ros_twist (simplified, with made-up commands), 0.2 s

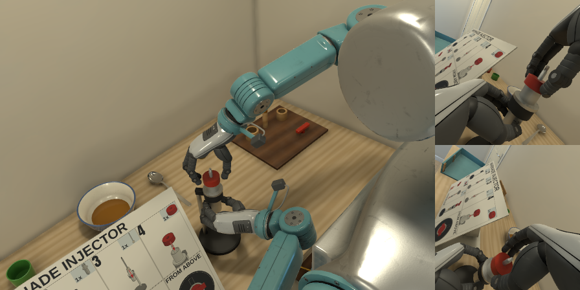R 480 -16 232, -2 1 -100, 68 74 0, 44, tips 15 17 124, 24 76 126, 6 76 125. L 475 -13 143, 89 -31 -33, -33 -94 -1, 23, tips 16 -27 124, 24 -65 126, 7 -65 125. Base. Camera -16 375 857, 58 -49 -65, -71 -70 -10

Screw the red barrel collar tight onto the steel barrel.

right_twist: {linear: {x: 0.005, y: 0.001, z: -0.001}, angular: {x: 0.01, y: -0.01, z: 0.06}}
right_gripper: {position: 0.047}
right_thumb: {thumb_x: 0.000, thumb_y: 0.000, thumb_z: 0.000}
right_index: {index_x: 0.000, index_y: 0.000, index_z: 0.000}
right_middle: {middle_x: 0.000, middle_y: 0.000, middle_z: 0.000}
left_twist: {linear: {x: 0.000, y: 0.000, z: 0.000}, angular: {x: 0.00, y: 0.00, z: 0.00}}
left_gripper: {position: 0.009}
left_thumb: {thumb_x: 0.000, thumb_y: 0.000, thumb_z: 0.000}
left_index: {index_x: 0.000, index_y: 0.000, index_z: 0.000}
left_middle: {middle_x: 0.000, middle_y: 0.000, middle_z: 0.000}
cmd_vel: {linear: {x: 0.000, y: 0.000}, angular: {z: 0.00}}
